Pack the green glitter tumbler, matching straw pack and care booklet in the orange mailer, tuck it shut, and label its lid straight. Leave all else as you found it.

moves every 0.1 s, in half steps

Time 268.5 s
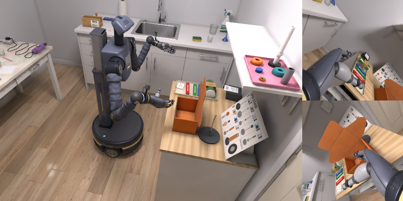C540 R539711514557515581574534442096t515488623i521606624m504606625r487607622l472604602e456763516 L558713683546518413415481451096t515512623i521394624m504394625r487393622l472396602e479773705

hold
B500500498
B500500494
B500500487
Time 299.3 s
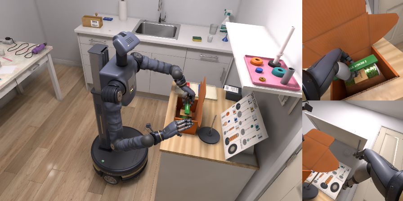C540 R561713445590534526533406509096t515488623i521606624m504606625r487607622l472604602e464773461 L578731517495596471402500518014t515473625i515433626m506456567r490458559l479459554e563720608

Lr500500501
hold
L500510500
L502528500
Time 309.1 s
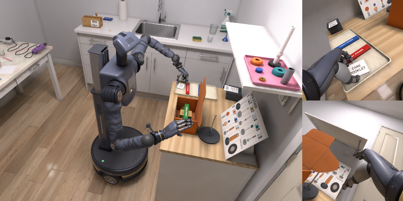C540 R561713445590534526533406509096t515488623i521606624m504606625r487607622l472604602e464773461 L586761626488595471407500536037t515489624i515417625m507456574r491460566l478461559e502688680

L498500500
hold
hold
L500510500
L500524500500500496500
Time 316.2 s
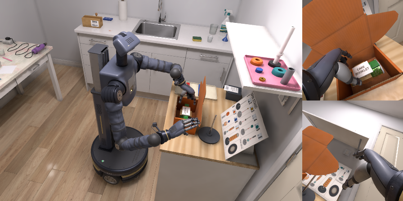C540 R572712446591532525531405508096t515488623i521606624m504606625r487607622l472604602e471772461 L578726520503598483402507521064t515507624i515400625m507456571r490459561l478460555e564716607

R546494507500502496500 L508436570527510465500m500500504r500500502l500500502e507416550
R546494511500502496500 L512448586523512461500r500500502
R546494509 L514452590517516462500r500500502l501500502
R546494507502500498500 L514452588511518464500r500500502
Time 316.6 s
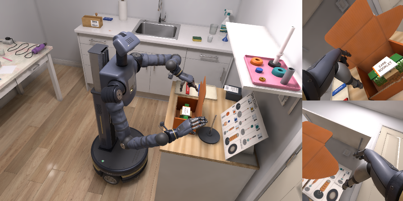C540 R582710448592530524529405508096t515488623i521606624m504606625r487607622l472604602e479771462 L582714540531595496411530533071t515511623i515395624m507456574r490459564l478460558e564702622

R544494505502502496500 L514452588507518464500r500500502
R544494507500502496500 L516454590501518466500l500500501
R544494507500502496500e528486499 L521458591495520466500r500501501
R544494507e520486487 L530462589487522464500r500501501l500501501
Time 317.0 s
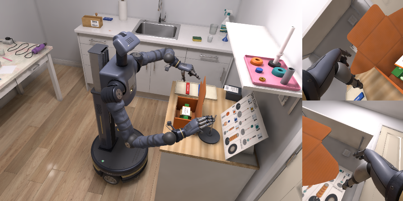C540 R593709449593527524526404507096t515488623i521606624m504606625r487607622l472604602e486768463 L587704559554583488428553545071t515512623i515395624m507456574r490459565l478460559e550702649

R538496505502502498500e518488492 L542470585479524461500
R522498503 L558486568473522461500
R506498502 L567502552471520461500l501500500
L569516530471516467500
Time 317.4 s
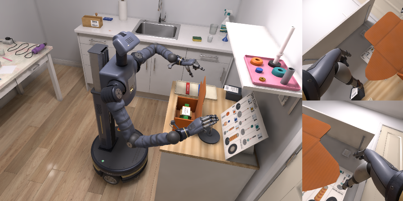C540 R597708450594526523526404506096t515488623i521606624m504606625r487607622l472604602e489766462 L601700572572560465455579541071t515512623i515395624m507456574r490460566l479461559e524703672

L562526510473514473500e486550502
L560528502473512477500e506584482
L558530500471508479500e509614466
L556528498469506479500e508646442
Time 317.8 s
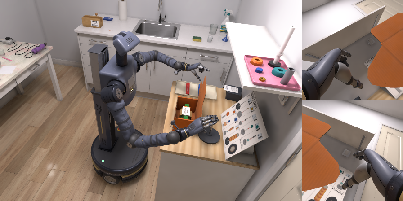C540 R597709450594526523526404506096t515488623i521606624m504606625r487607622l472604602e488766462 L614705572577537448473593526071t515512623i515395624m507456574r490460566l479461559e524719669

L552528499470504483500e498668416
L534522503480500491500e492618430
L512510504e493546470
Le500508494
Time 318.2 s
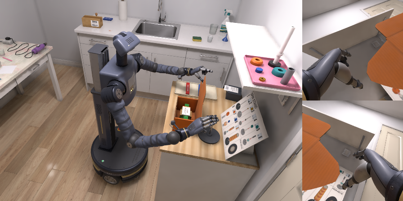C540 R597709450594526523526404506096t515488623i521606624m504606625r487607622l472604602e489766462 L620709572578526443479596515071t515512623i515395624m507456574r490460566l479461559e523743656

hold
hold
L500500498
hold
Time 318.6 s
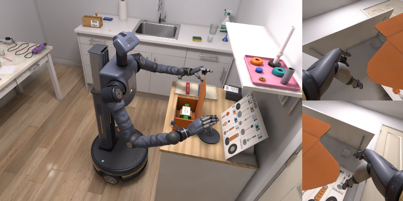C540 R597709450594526523526404506096t515488623i521606624m504606625r487607622l472604602e489766462 L620709572578526444479597515071t515512623i515395624m507456574r490460566l479461559e523743656

L500498498
hold
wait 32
Li501500500
Li502500500m499500507
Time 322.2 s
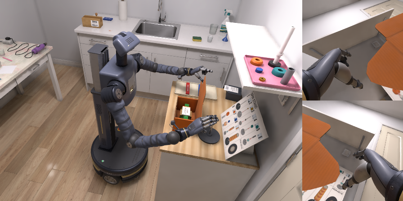C540 R597709450594526523526404506096t515488623i521606624m504606625r487607622l472604602e489766462 L620708572578526444479597515071t515512623i515395624m506456574r490460566l479461559e523743656

Li505499500m498495525
Li507499500m499470544
Lt500501500i506499500m502448540
Li502502501m503446523
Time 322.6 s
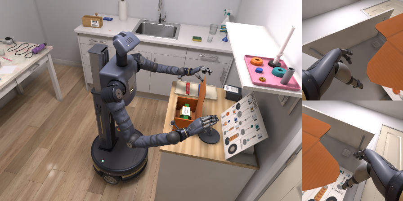C540 R597709450594526523526404506096t515488623i521606624m504606625r487607622l472604602e489766462 L620708572578526444479597515092t515513623i523393624m507418624r490460566l479461559e523743656

Lm499466506
Lm499484500
Lm499494500
R502500504 L500500494
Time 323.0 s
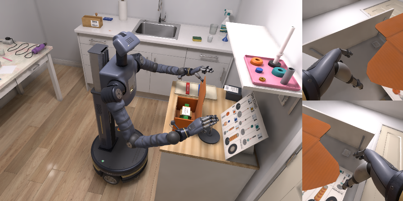C540 R597709450594526523526404506096t515488623i521606624m504606625r487607622l472604602e489766462 L620708572578526444479597515096t515513623i524394624m506394625r490460566l479461559e523743656

R511500520 L501500476
R513500532e498500500 L499500464
R497500534e482504488 L485500470
R479500529e474510495 L469500481
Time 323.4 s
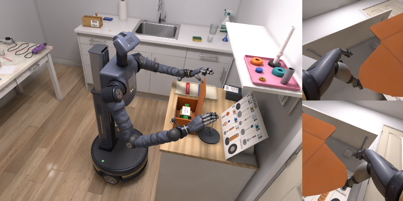C540 R597709456594526523526404506096t515488623i521606624m504606625r487607622l472604602e487767461 L618709565578526444479597515096t515513623i524394624m506394625r490460566l479461559e526742655

R469498525 L460498489
R467498523 L460500491
R467498525 L460502491e488488516
R467500525t505501501 L460502489t505498501e488488516
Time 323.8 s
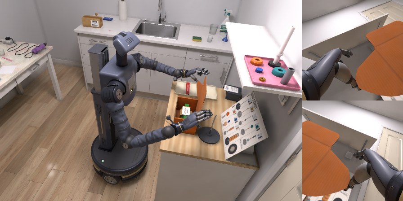C540 R590708461594526523526404507096t510486622i521606624m504606625r487607622l472604602e482769462 L609708564579526444479597516096t510513622i524394624m506394625r490460566l479461559e524739659

R467500527t507502501 L460500487e490494510
R471502529t508502501 L462502485t507499501e492498506
R475502531 L464502483t507499501e494500504
R475502531t505500501 L465502481e498502500
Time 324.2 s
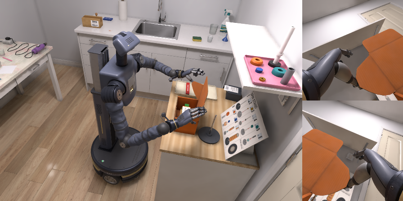C540 R583708467594526523526404506096t516488623i521606624m504606625r487607622l472604602e477772466 L601708561578526444479596516096t516512623i524394624m506394625r490460566l479461559e522737662

R475502531e476510509 L465500479
R477500535e474508501 L467500477
R479498537t501501500e480508509 L467498473t502500500
R481498541e484508512 L467498469t501500500
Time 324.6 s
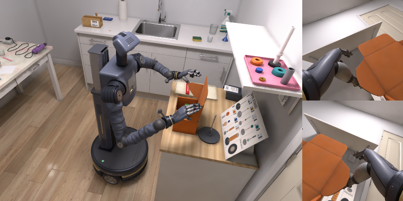C540 R578708474594526523526404506096t518489623i521606624m504606625r487607622l472604602e472774468 L593708556578526444479597515096t518512623i524394624m506394625r490460566l479461559e522738661

R481496547t499500500e486506508 L465496463
R483492550e490504504 L465492457500502500500t499500500
R489488552500496498500e498500500 L471488453500504500500
R497488554500492500500t500501500e510498502 L477488451500506500500t499500500
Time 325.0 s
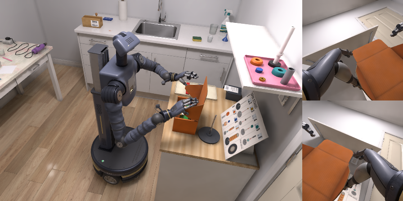C540 R575707486593526525525403507096t515487623i521606624m504606625r487607622l472604602e470775469 L586707546577526442479597516096t515513623i524394624m506394625r490460566l479461559e527742654

R504488556500490500500t501501500e518494496 L483488448500510500500
R509486554500488500500e526492495 L491486448500512500500
R517484550496488500500 L499484448504512500500
R521476537488488502500 L505476456512514498500
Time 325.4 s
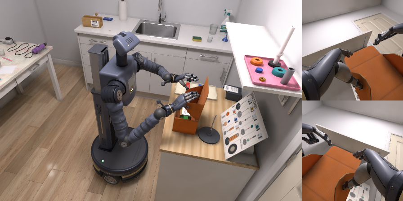C540 R578703498591527532525404512096t515487622i521606624m504606625r487607622l472604602e476773468 L585704534572528436481596520096t515513623i524394624m506394625r490460566l479461559e535743646

R520458511468488505500 L514456482530512491500
R516442486452490505500t502502500 L522440509546508487500t502499501
R511436474448492505500t501503500 L525434519552506487500e529360549
R515440474448492505500t501503500e559392402 L527438519552506487500t501498501e517378532
